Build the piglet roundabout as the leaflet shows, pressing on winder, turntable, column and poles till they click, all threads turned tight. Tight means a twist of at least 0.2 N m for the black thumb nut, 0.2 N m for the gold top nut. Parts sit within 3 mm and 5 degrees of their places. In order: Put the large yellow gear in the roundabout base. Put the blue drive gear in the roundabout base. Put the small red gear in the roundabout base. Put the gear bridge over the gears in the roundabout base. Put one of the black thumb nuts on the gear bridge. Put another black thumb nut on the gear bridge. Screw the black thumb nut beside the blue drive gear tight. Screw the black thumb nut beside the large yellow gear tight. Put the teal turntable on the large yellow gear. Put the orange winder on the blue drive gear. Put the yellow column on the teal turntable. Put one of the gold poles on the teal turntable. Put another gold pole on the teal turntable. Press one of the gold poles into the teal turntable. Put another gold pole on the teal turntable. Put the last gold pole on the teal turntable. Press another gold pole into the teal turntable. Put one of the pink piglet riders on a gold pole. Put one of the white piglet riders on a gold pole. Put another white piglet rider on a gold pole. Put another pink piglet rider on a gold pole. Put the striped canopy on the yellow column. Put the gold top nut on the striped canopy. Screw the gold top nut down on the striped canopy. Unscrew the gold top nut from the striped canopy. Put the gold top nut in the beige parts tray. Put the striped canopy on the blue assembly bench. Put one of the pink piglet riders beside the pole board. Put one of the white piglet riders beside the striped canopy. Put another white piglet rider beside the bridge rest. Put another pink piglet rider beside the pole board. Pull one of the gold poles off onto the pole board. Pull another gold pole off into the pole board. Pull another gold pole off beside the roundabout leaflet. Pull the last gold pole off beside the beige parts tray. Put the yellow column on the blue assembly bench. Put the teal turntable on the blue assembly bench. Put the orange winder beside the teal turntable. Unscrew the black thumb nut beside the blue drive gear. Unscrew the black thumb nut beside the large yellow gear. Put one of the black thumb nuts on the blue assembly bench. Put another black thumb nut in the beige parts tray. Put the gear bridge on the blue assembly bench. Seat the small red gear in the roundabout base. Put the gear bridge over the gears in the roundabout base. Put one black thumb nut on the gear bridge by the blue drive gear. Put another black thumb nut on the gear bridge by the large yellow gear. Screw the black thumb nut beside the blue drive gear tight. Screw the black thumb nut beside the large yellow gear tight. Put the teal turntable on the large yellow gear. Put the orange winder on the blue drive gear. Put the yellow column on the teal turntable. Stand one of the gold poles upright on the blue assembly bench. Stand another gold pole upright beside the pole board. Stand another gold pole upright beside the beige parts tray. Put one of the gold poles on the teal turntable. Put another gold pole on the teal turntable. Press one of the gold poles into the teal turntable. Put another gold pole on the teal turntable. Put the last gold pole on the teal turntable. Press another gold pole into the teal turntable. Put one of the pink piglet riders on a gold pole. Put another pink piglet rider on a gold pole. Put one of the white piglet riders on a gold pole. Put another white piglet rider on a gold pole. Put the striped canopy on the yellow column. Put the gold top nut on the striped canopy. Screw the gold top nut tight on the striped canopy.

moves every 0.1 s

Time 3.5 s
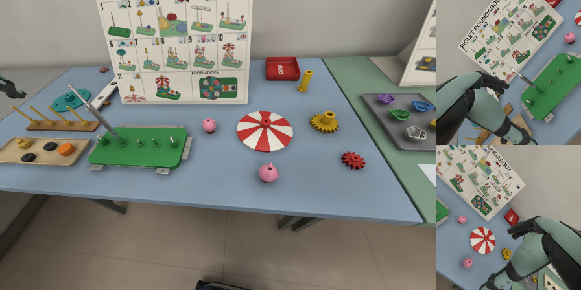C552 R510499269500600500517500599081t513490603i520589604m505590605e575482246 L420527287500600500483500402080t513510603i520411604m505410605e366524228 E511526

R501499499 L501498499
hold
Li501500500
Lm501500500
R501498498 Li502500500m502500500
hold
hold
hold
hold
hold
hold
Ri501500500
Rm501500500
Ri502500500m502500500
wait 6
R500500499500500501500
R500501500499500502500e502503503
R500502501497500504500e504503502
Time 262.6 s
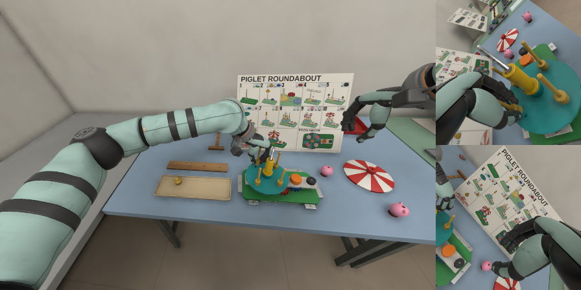C542 R571554316500600500502500600027t513519604i520558605m505558605e618515235 L527594334499600500402499478008t513471604i520451605m505450605e435551307 E511526

hold
hold
L499498499
Le502497501
L498498499
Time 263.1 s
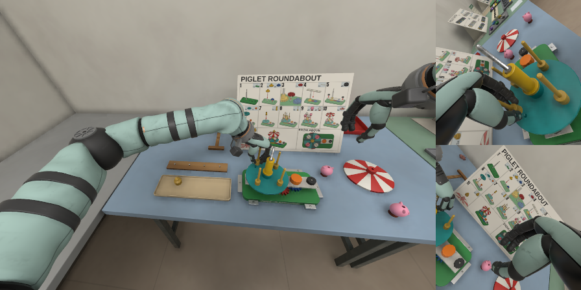C542 R571554316500600500502500600027t513519604i520558605m505558605e618515235 L527594333500600500402500478008t513471604i520451605m505450605e435551306 E511526

hold
L498498499
hold
hold
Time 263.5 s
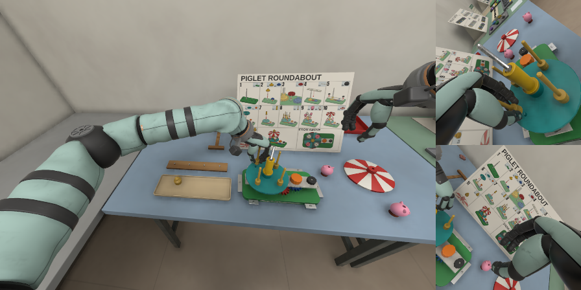C542 R571554316500600500502500600027t513519604i520558605m505558605e618515235 L527594333500600500402500478008t513471604i520451605m505450605e434550306 E511526

L498502498t500490497i499505499
L497505498501500498500
L497505499
L498504499
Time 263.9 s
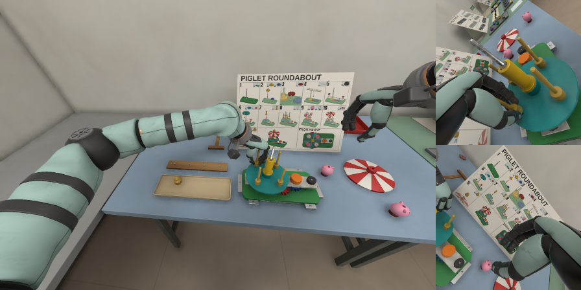C542 R571554316500600500502500600027t513519604i520558605m505558605e618515235 L526596333501600501402502479008t512471604i520450606m505450605e433552306 E511526

L499504499
L500503499
L499501499
hold
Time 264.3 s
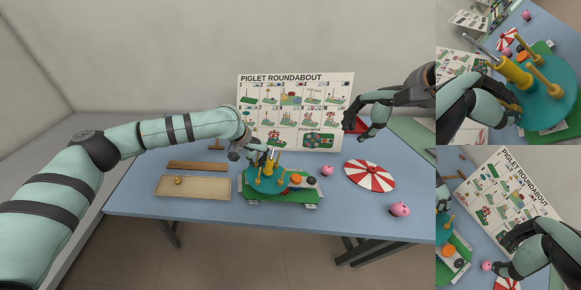C542 R571554316500600500502500600027t513519604i520558605m505558605e618515235 L526598333501600501402502478008t512471604i520451606m505450605e433553306 E511526

hold
hold
R485508499500504500500i500501500m500502500
R470519499500508499500
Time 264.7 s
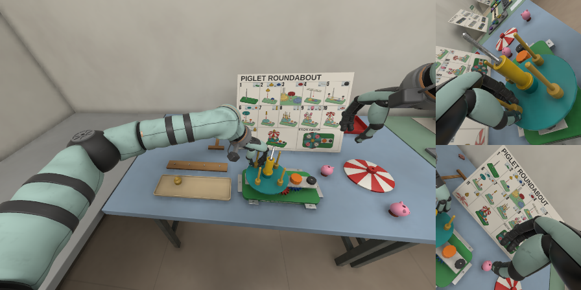C542 R568556316499600500505500600027t513519604i520559605m505559605e617515236 L526598333501600501402502478008t512471604i520451606m505450605e432553306 E511526

R461525499500510499500
R457527499500511500500
R457528498500511500500
R459527498501511500500e466493536
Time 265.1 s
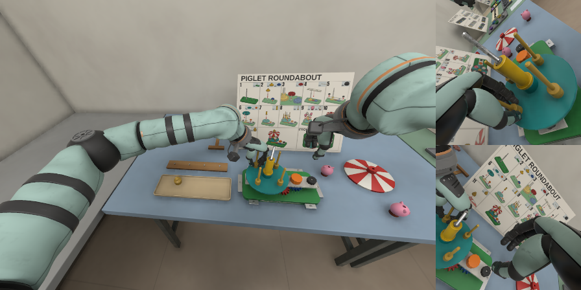C542 R551568316500600499521501598028t513519604i520559605m505560605e607512251 L526598333501600501402502478008t512471604i520451606m505450605e433553306 E511526

R468525498501509500500
R479521499500506500500
R490512499 L500499499
hold
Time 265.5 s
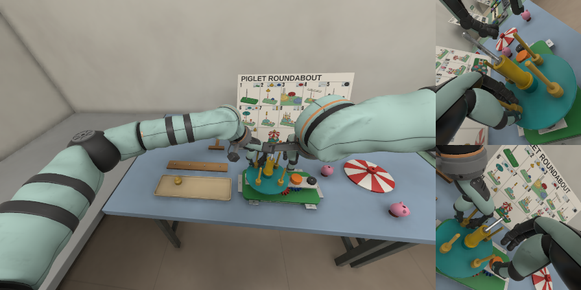C542 R541578316501600499530500595028t513519604i520559605m505560605e598511260 L526598333502600501402502478008t512471604i520450606m505450605e433553306 E511526

hold
hold
R499508500501500501500
R498518500
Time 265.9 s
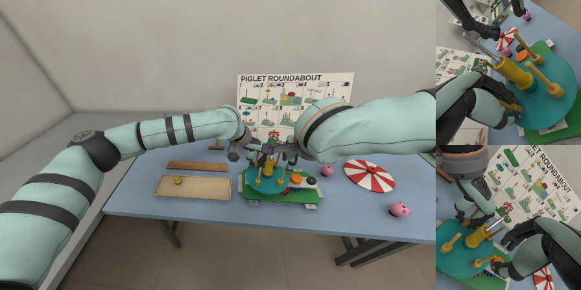C542 R541579316500600500530500595028t513519604i520559605m505560605e598512261 L526598333502600501402502478008t512471604i520450606m505450605e433553306 E511526

R499523500
R499525499
R499525499
R500524499
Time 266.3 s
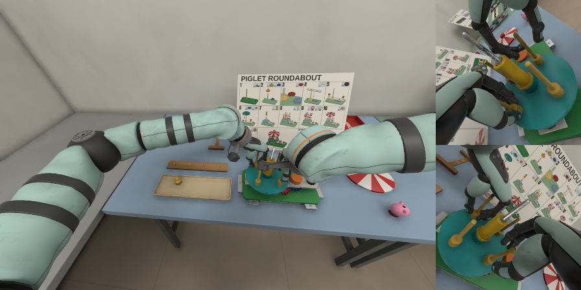C542 R541591316500600500530500595028t513519604i520559605m505560605e597518265 L526598333501600501402502478008t512471604i520451606m505450605e433553306 E511526

R500519499
R500513499
R500506499
hold
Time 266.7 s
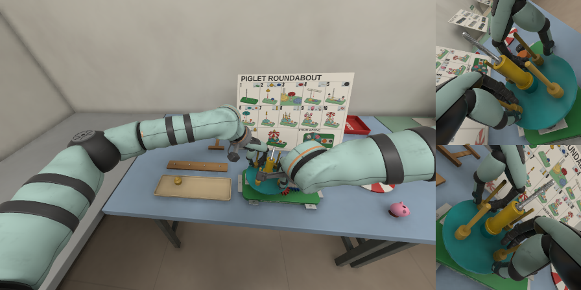C542 R541597316500600500530500595028t513519604i520559605m505560605e597522267 L526598333501600501402502478008t512471604i520451606m505450605e433553306 E511526

hold
hold
Rt500504500i500495500m500496500 Lt502484495i499508497m499509496
Lt503478491i498511495m499512494
Ri500495500m500496500
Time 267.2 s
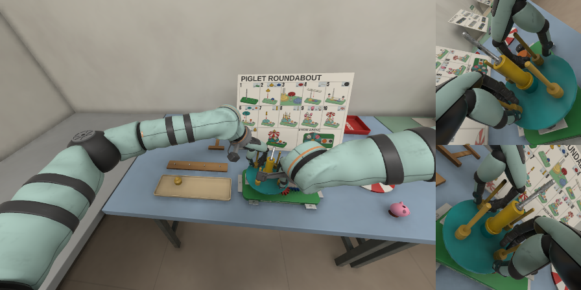C542 R541597316500600500530500595021t513522604i520555605m505557605e597522267 L526598333501600501402502478006t512470604i520451605m504450605e433553306 E511526

Rt500503500i500494500m500496500 Lt503477490i498512495m500512494
Ri500495500m500496500
Rt500503501i500494500m500496501
Ri500494499m500495500
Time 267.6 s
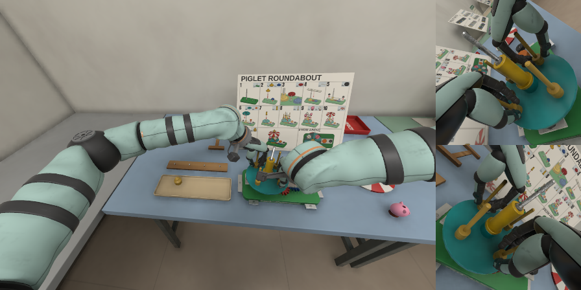C542 R541597316500600500530500595014t513525604i520549606m505553606e597522267 L526598333501600501402502478005t513470604i522452605m505450605e433553306 E511526

Rt500504500i500494500m500495500 Li496510496
Rt500506500i500499500m500494500
Rt500501500m500495500
Rt500505499i499495499m500498499
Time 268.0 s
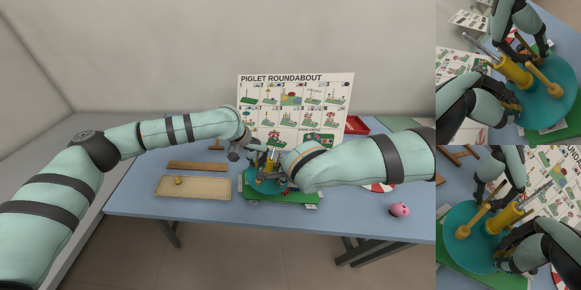C542 R541597316500600500530500595010t513526605i521548606m505548606e597522267 L526598333502600501402502478006t513470604i521451605m504450605e433553306 E511526

Rt501514495i498490497m500495496
R499499499t502520493i497488496m500493496
Rt502518493m500492496
Rt502518494i497489496m499491496
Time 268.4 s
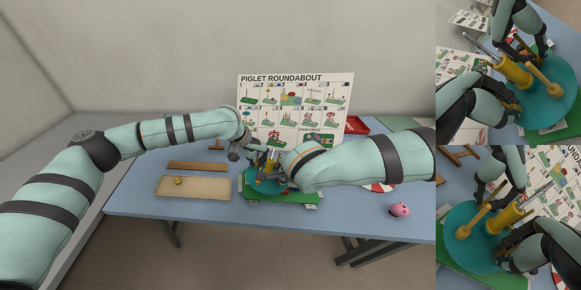C542 R541597316500600500530500595007t512528604i521546606m506548605e597522267 L526598333502600501402502478006t513470604i521451605m504450605e433553306 E511526

R500500499 L500500499
R500502499 L500501499
R500503499t503519493 L499503499
R500505499t503522491i496489495m500490495 L499505499
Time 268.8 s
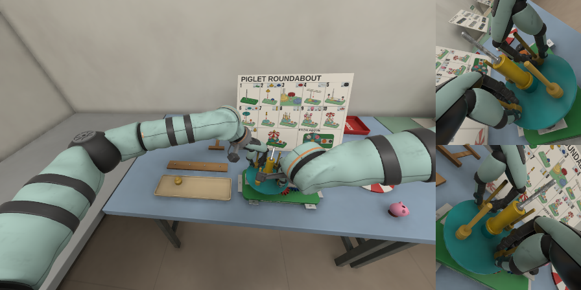C542 R541598317500600501530499595006t512528605i521545606m504548605e597523268 L526598334502600501402502478006t513470604i520451605m504450605e433554307 E511526

R500507499t504524490i496487494m500489494 L500507499
R500507499m500488494 L500508499
R501507499t504524490
R501505499
